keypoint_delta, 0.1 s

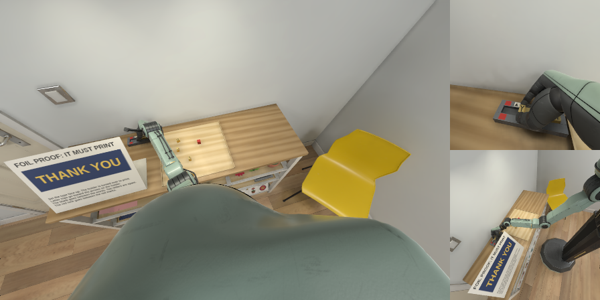R -524 751 558, -58 80 -12, -18 2 98, 8, tips 20 35 149, 21 71 151, 8 54 78, -13 50 69. Base. Camera 791, 0 85 52, 100 0 0

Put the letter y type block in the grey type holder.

R500496500501500496499500505t500499500i500500499m500499501r500500501 B500500500
